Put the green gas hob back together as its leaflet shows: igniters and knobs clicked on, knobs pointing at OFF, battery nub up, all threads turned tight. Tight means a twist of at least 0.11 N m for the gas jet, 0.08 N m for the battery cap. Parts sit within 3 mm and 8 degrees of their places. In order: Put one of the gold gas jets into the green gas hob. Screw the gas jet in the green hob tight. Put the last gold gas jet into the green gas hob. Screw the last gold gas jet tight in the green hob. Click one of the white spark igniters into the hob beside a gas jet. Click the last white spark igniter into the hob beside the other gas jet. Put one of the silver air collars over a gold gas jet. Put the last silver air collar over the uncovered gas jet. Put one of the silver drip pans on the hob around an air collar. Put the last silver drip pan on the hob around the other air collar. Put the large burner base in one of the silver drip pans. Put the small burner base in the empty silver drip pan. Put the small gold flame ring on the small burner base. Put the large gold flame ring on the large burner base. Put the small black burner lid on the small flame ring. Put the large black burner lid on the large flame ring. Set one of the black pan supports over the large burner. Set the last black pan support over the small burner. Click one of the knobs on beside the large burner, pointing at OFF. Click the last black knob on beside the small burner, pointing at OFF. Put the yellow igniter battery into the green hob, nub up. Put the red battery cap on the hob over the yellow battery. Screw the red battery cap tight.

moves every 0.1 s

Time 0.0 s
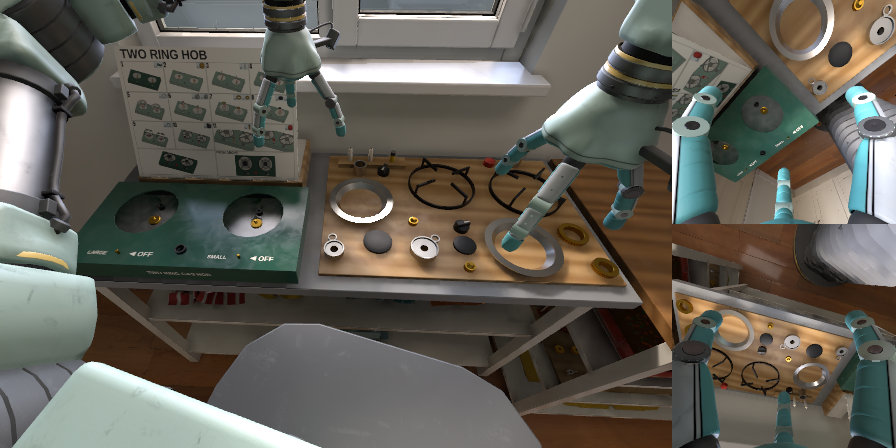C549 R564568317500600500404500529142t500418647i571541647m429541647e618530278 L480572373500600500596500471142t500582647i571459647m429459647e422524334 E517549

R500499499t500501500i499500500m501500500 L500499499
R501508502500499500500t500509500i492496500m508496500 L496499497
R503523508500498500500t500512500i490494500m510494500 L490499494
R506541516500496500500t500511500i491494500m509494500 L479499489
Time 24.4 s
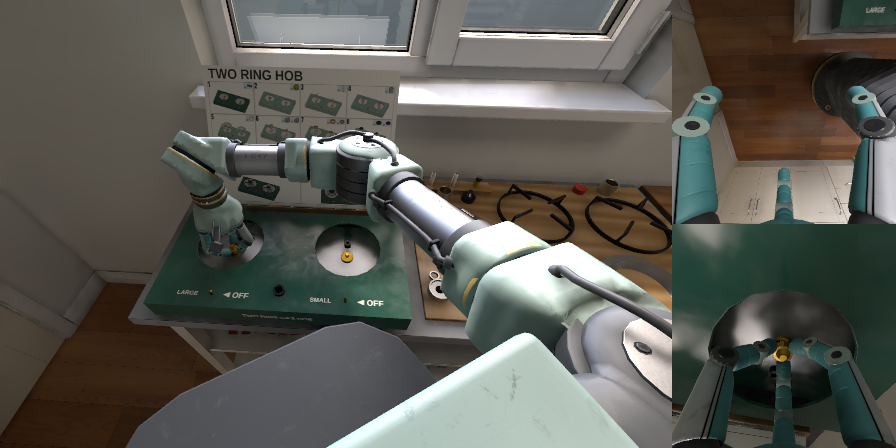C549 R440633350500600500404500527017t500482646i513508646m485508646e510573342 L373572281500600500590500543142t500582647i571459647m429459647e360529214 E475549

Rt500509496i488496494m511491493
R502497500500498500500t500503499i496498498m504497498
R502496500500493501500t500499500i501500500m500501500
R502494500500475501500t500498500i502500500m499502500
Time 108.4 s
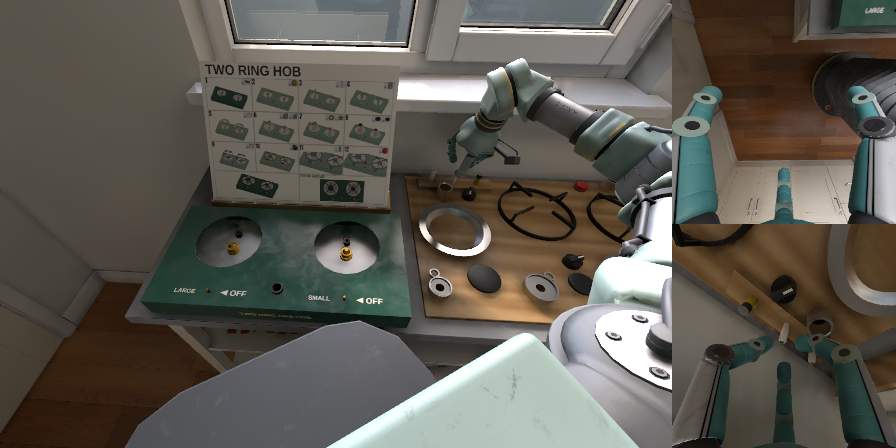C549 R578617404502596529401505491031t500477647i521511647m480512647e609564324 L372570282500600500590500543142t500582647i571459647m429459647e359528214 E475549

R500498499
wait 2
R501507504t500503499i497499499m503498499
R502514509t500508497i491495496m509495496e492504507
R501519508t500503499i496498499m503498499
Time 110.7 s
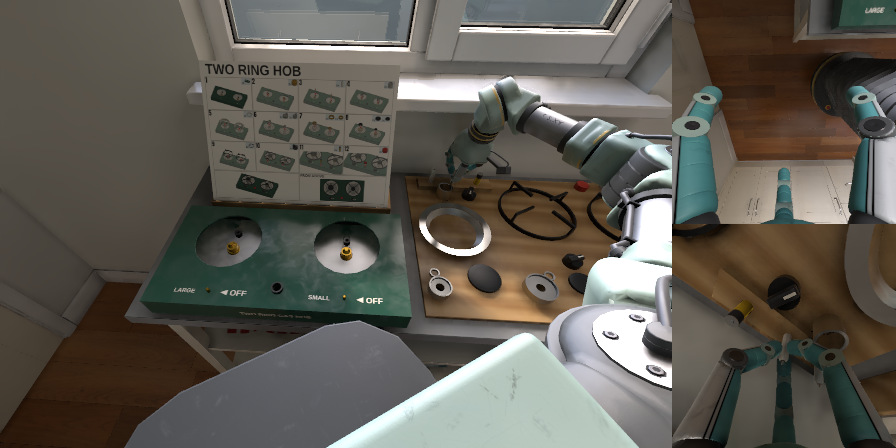C549 R579626407502596529401505491007t500489647i510506648m489506647e607567326 L372570282500600500590500543142t500582647i571459647m429459647e359528214 E475549

R500496499t500519488i475486481m524486482
R498482497i476486482
R494466494
R480457481500498500500m523487483
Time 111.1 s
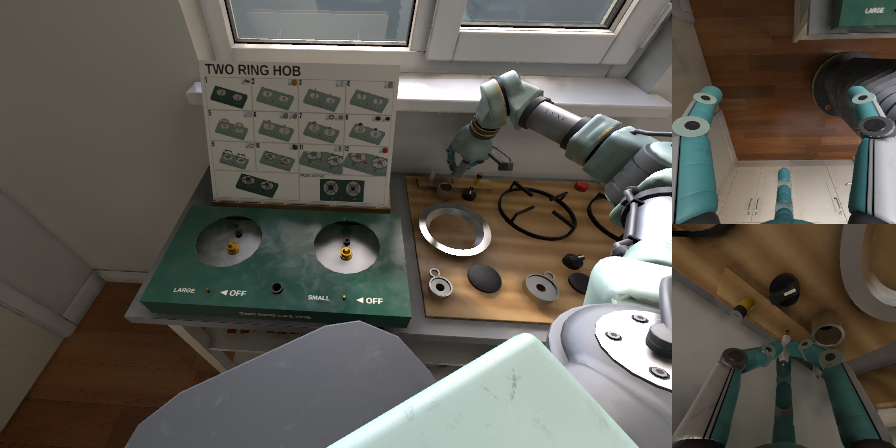C549 R578621407502596529401505491005t500490646i509506647m490505646e608565325 L372570282500600500590500543142t500582647i571459647m429459647e359528214 E475549

R465460467499497500500
R452471454498495499500t500512493i483489488m517491489
R445482449498495499500t500514492i481488486m519490488
R442491447497494499500t500516491i479486484m521489486
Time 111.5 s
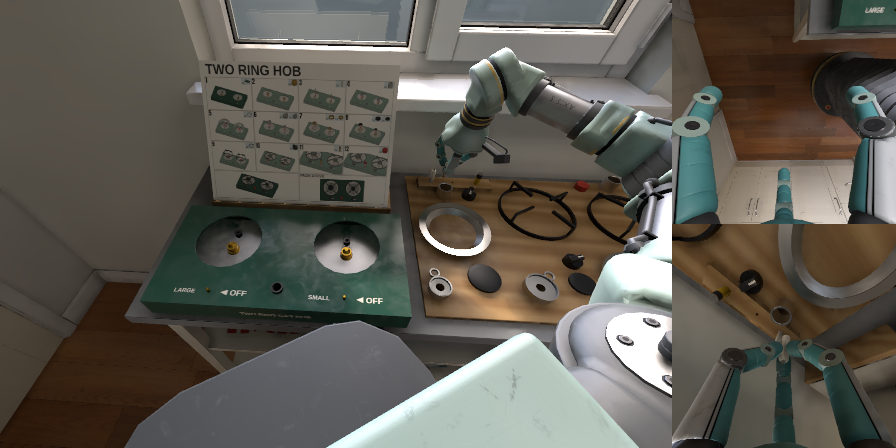C549 R563610393501596528401505486006t500490646i510506647m490505646e610561324 L372570282500600500590500543142t500582647i571459647m429459647e359528214 E475549

R441496448497493500500t500518489i476486482m523488484
R438499450497492500500
R436500453497492500500
R433499457497492500500i477485482
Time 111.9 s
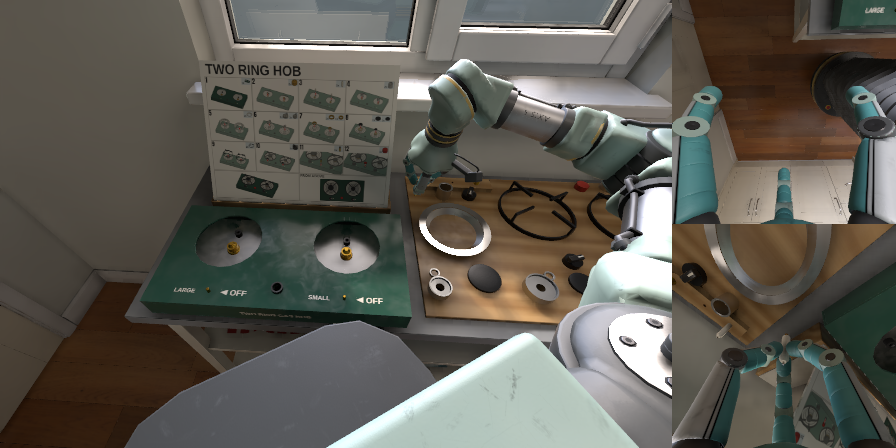C549 R541610375499597526403506477005t500490646i509506647m490506646e604563329 L372570282500600500590500543142t500582647i571459647m429459647e359528214 E475549

R431499462497492500500t500512493i483489488m517491490
R429499467496491500500m516491490
R428499472497491500500
R426498476497491500500
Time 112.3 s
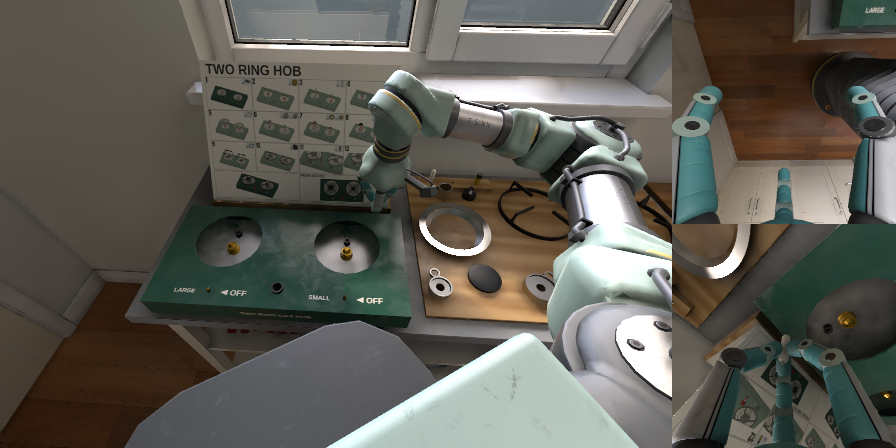C549 R516610363497598522406505467006t500490646i510506647m490505646e586566340 L372570282500600500590500543142t500582647i571459647m429459647e360528214 E475549

R425498481498492500500e428499527
R424499486497492500500e426491523
R423499492498492500500
R423499497498493500500t500514493i482488487m517491489
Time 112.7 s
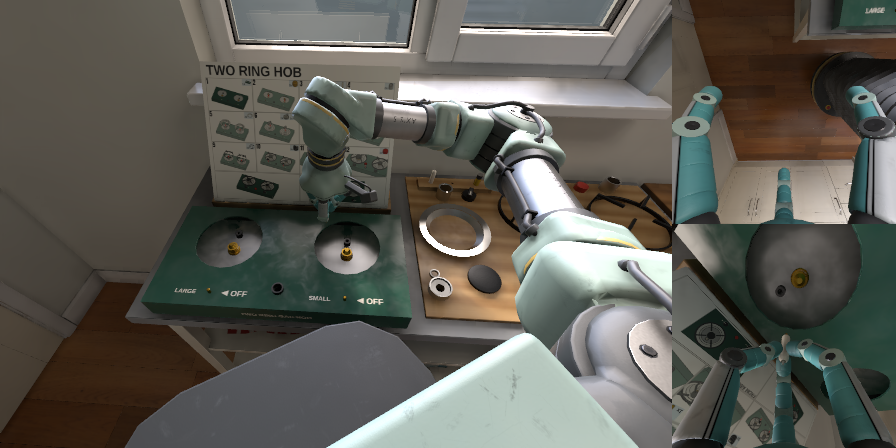C549 R489610357496598518410504457006t500490646i510506647m490505646e560564349 L372570281500600500590500543142t500582647i571459647m429459647e360528214 E475549

R423498501498493501500t500513493i483489488m516492490
R424500503498494501500t500515492i480488486m518490488e426492500
R425502505499494501500t500517491i478487484m520489487e429490495
R431505506500496501500t500518490i476486482m522488485e431496490
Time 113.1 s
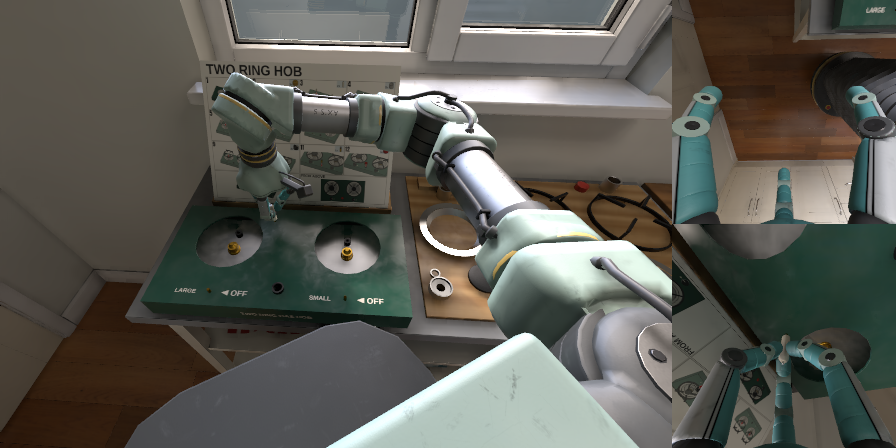C549 R461610358495599515413503450006t500490646i510506647m490505646e534561350 L372570281500600500590500543142t500582647i571459647m429459647e360528214 E475549

R439509506i476485482e441502487
R455515504e454510487
R471519503
R487514502
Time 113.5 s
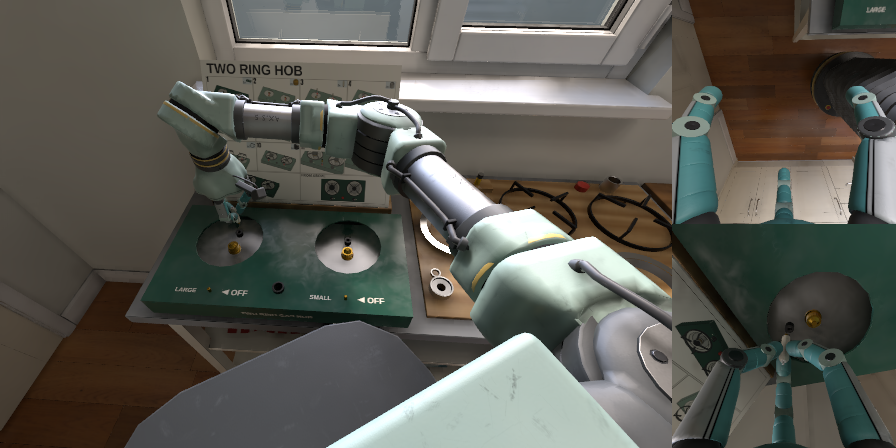C549 R442615360495599515414503448005t500490646i510506647m490505646e516562346 L373570281500600500590500543142t500582647i571459647m429459647e361528214 E475549

R496506501t500515491i479487484m519490487
Rt500512494i483489488m516492491
hold
Rt500513493
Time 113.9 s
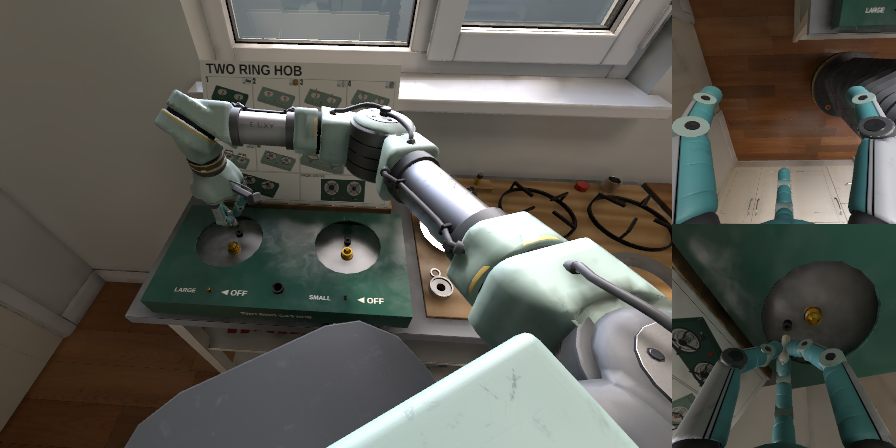C549 R441617360494599515414503448006t500490646i510506647m490506646e515564345 L373570281500600500590500543142t500582647i571459647m429459647e360528214 E475549

hold
hold
R502499500
R503499500
hold
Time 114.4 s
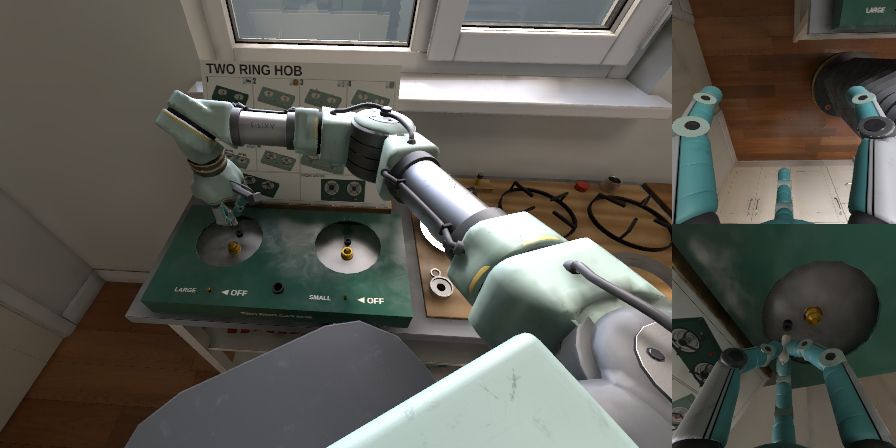C549 R441617360494599515414503449006t500490646i510506647m490506646e515564345 L373570281500600500590500543142t500582647i571459647m429459647e360528214 E475549

hold
hold
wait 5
R502506499500499503500
R503513499501499505500e510509502
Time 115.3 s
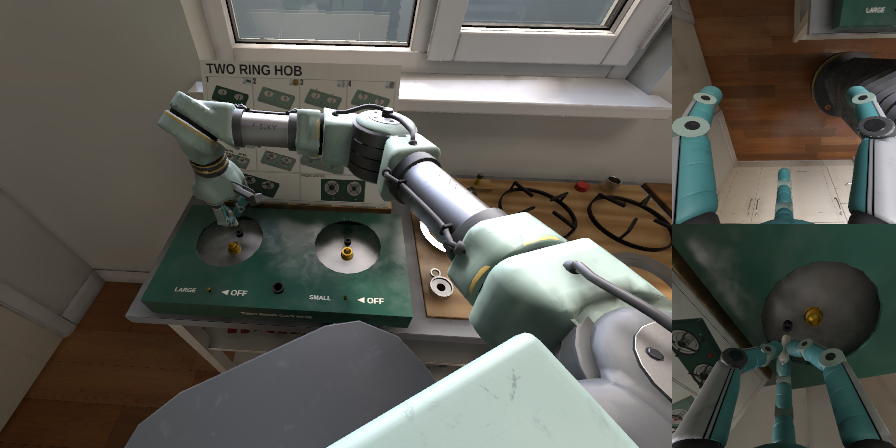C549 R441618360492598515415501448006t500490646i510506647m490506646e516564345 L373570281500600500590500543142t500582647i571459647m429459647e360528214 E475549

R503516499e510511501
R502512500501500503500e504508500
R501509499e500507499
R501506499
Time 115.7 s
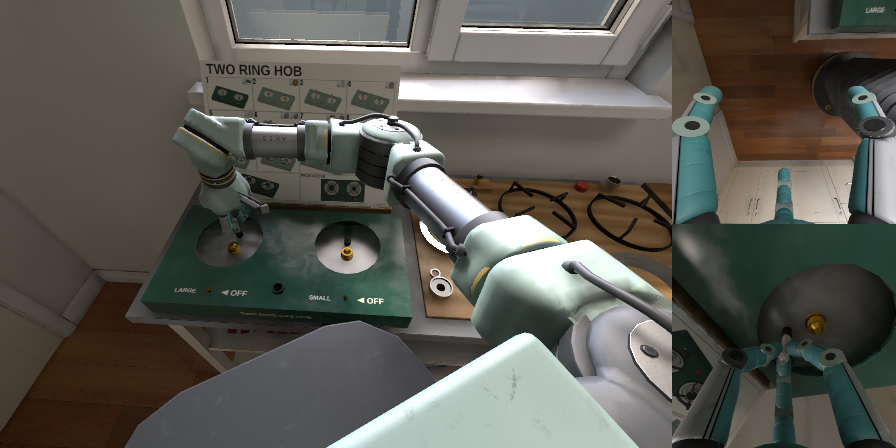C549 R441623360489598516415499448006t500490646i510506647m490506646e518568346 L372570281500600500590500543142t500582647i571459647m429459647e360528214 E475549

R501503499
hold
hold
hold
R502501500
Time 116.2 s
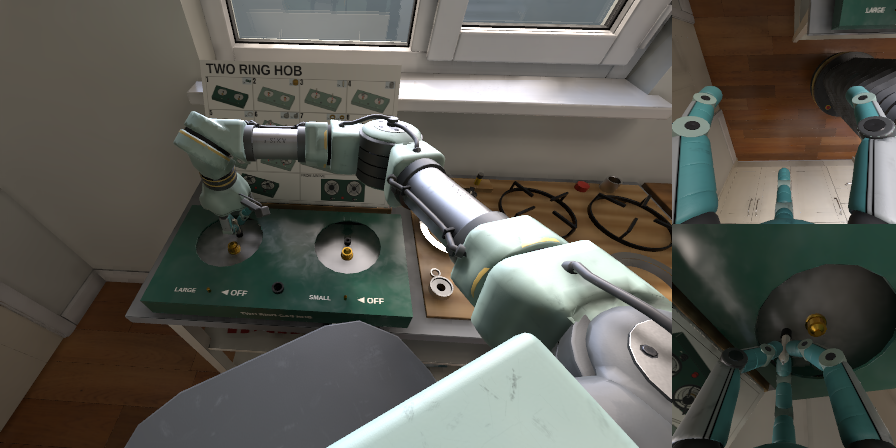C549 R441624360489598516415499448006t500490646i510506647m490506646e519568346 L372570281500600500590500543142t500582647i571459647m429459647e360528214 E475549

R501504500
R501506499
R501507499t500515492i480487486m518490489
R502509499t500516491i478486484m520489487
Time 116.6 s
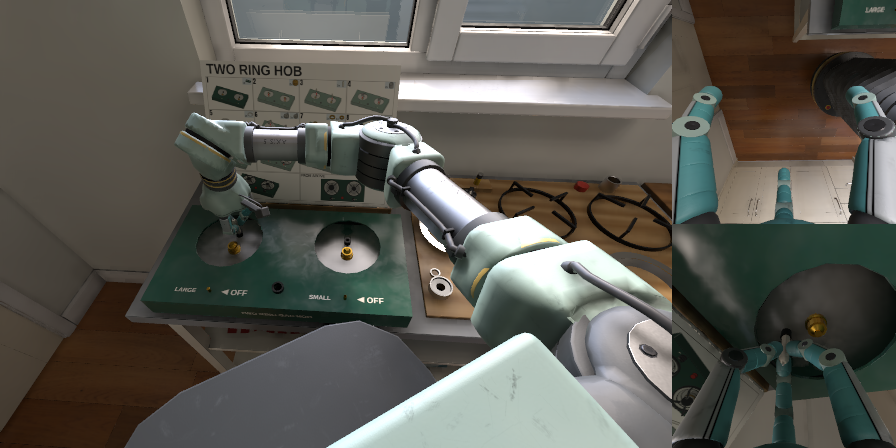C549 R441625361488598517415499448006t500490646i510506646m490506646e518569346 L372570282500600500590500543142t500582647i571459647m429459647e360528215 E475549

R502509500t500518490i476485482m522487485
R502509500
Rm522488485
R502504499
R502501499
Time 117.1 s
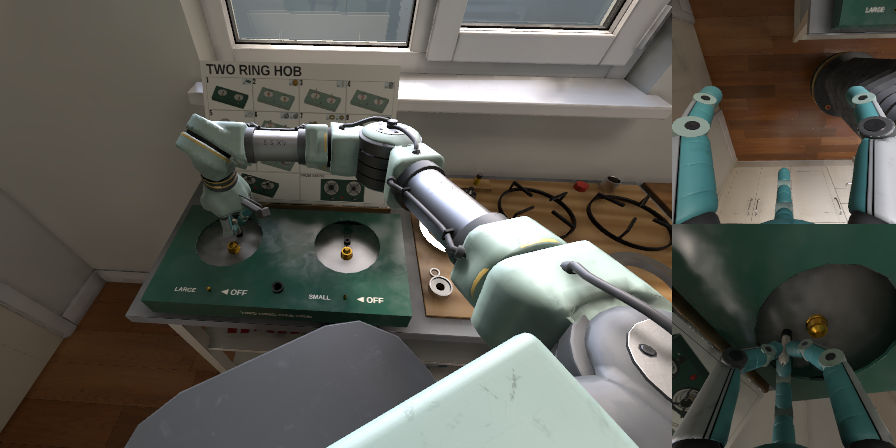C549 R441625361488598517415499448005t500490646i509506646m490505646e518569346 L372570282500600500590500543142t500582647i571459647m429459647e360528215 E475549

R502497499
R502494499
R502493499
R501493499
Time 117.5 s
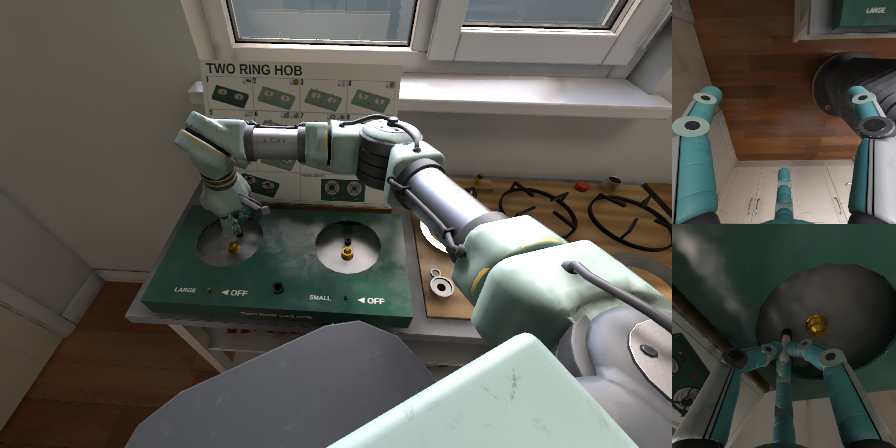C549 R442624360489598516415499448005t500490646i510506647m490506646e519568345 L373570281500600500590500543142t500582647i571459647m429459647e360528214 E475549

R501493499
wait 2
R501493499t500509495i487492492m512493493
R502492499t500500499i499500500m500499500
R502492499t500499500i501501500m499501500
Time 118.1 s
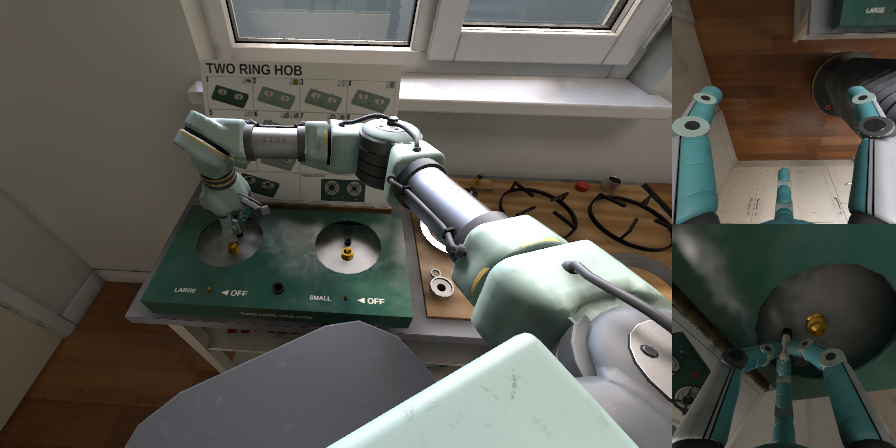C549 R441624360489598516415499448007t500489647i511506647m489506647e519568345 L373570281500600500590500543142t500582647i571459647m429459647e360528214 E475549

R503490499t500498499i502501499m498501499
R508484498t500497500i502501499m497502499
R517474497t500492500i506503499m493504500
R538471495500500499500t500492501i506504500
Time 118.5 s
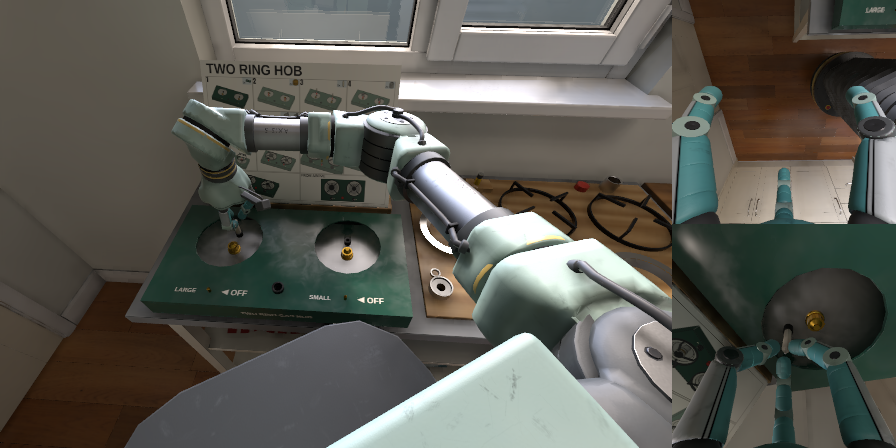C549 R443618360489598517415499448016t500484646i514508647m486508646e521564347 L373570281500600500590500543142t500582647i571459647m429459647e360528214 E475549

R559476493501500499500t500494500i505503500
R573486491501501498500
R578492491502501498500
R578497491502501497500
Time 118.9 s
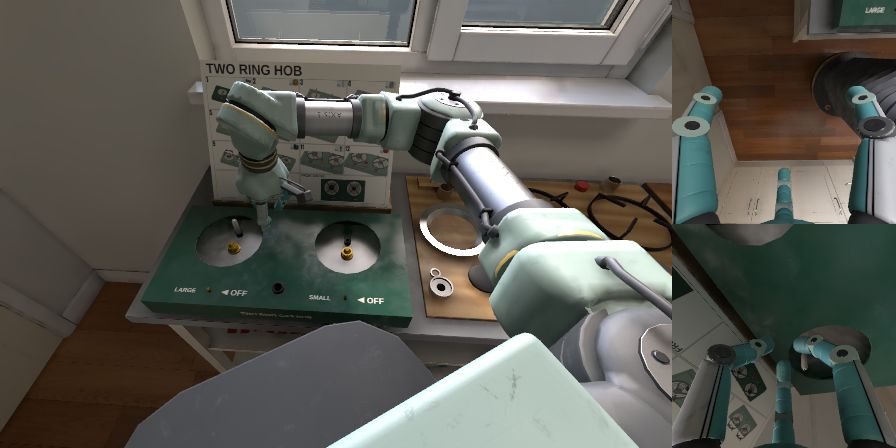C549 R466611358490598519414501448026t500479646i518511647m481510647e542560351 L373570281500600500590500543142t500582647i571459647m429459647e360528214 E475549

R578499493502500497500
R578500497502500497500
R579501502502500497500
R578500508502501497500
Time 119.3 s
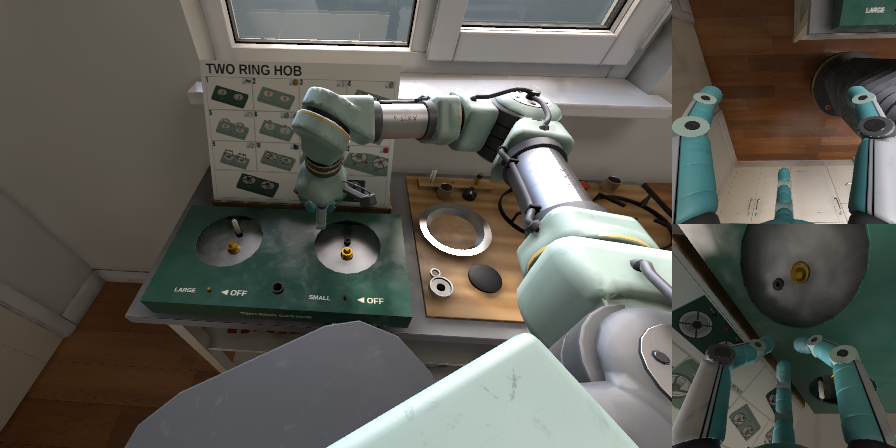C549 R493611357493597522414505449027t500479646i519511647m481510647e568559348 L372570281500600500590500543142t500582647i571459647m429459647e360528214 E475549

R577500513502501497500
R575499519503501497500
R573500525503500497500
R570499532503500497500
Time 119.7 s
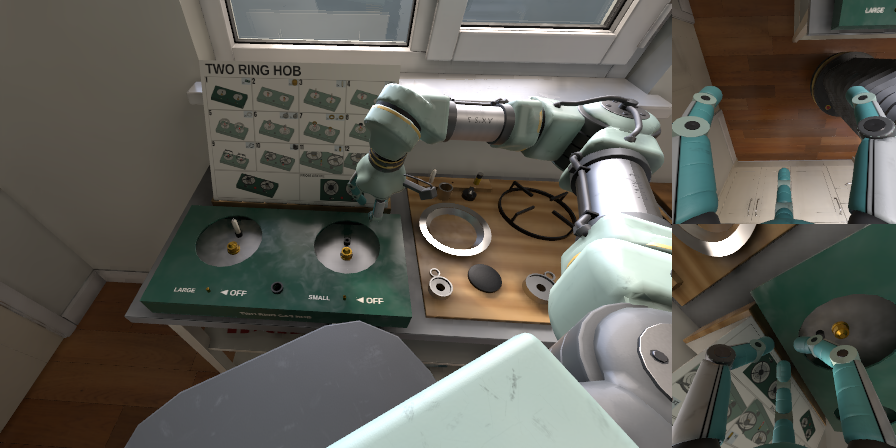C549 R520612363496597525414510450027t500479646i519511647m481510647e592558338 L372570281500600500590500543142t500582647i571459647m429459647e360528214 E475549

R567499537503501497500
R563499543503501497500
R560499546503501497500
R559500549
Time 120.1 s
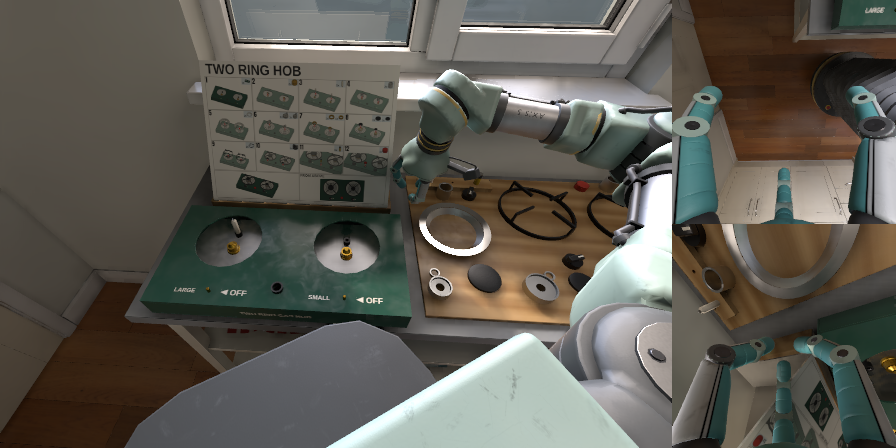C549 R543612378500596528414514450027t500479646i519511647m481510647e606557328 L372570282500600500590500543142t500582647i571459647m429459647e359528214 E475549

R557501549503500498500
R549506546
R538509543
R522511538e489502510
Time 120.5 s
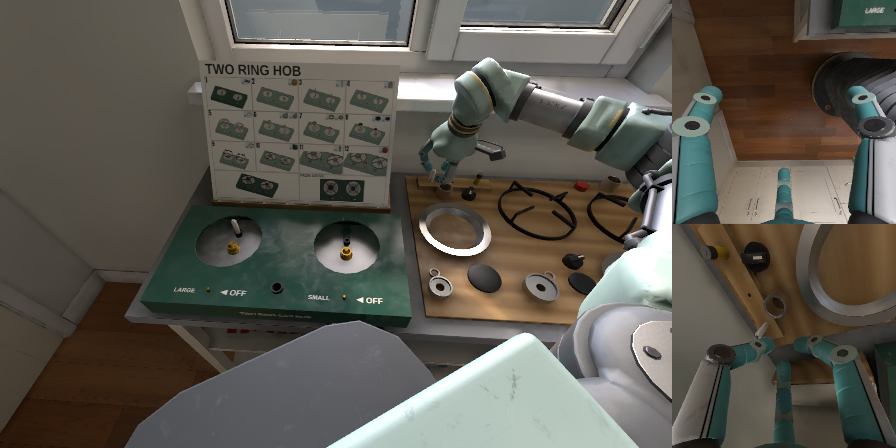C549 R561614396501595530415516451027t500479646i519511647m481510647e608558326 L372570282500600500590500543142t500582647i571459647m429459647e359528214 E475549

R510509533
R502505521
hold
hold
